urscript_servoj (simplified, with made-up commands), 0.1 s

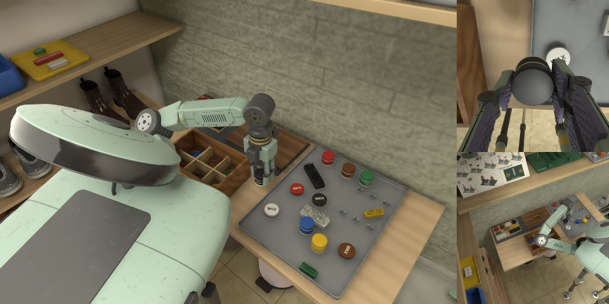R joints -46 108 56 125 55 105 -74, 516 -122 149, 0 -1 -100, -27 -96 0, 41. Torso joints 593. Base. Camera -90 -351 864, 64 35 -69, 41 -91 -8
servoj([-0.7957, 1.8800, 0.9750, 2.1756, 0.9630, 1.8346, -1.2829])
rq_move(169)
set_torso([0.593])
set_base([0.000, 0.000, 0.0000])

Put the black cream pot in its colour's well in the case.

servoj([-0.9844, 1.8937, 0.9442, 2.1882, 0.9257, 1.8455, -1.1239])
rq_move(187)
